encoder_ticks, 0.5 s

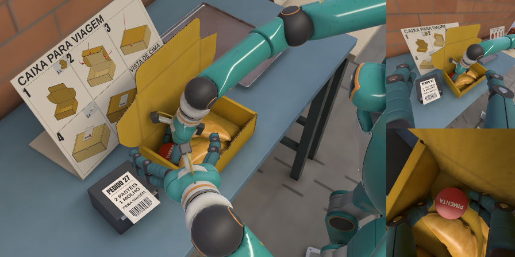R joints 85 7 -64 57 -127 76 -39, 569 111 25, 30 9 -95, 25 -97 -1, 67, tips 0 -42 146, 12 40 147, -12 44 147. L joints 28 58 21 109 -76 74 -118, 487 293 311, 51 -76 -39, -82 -57 3, 126, tips 0 75 145, 12 -74 147, -12 -74 147. Torso joints 466. Base. Camera 313 773 1013, 18 -60 -78, -96 -29 0
3011,2129,1322,2692,600,2909,1602,67,0,-42,146,12,40,147,-12,44,147,2372,2711,2284,3285,1179,2896,702,126,0,75,145,12,-74,147,-12,-74,147,466,0,0,2048

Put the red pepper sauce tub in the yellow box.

3061,2164,1349,2757,638,2981,1622,55,0,-33,145,12,34,146,-12,37,146,2372,2711,2284,3285,1178,2896,702,126,0,75,145,12,-74,147,-12,-74,147,466,0,0,2048
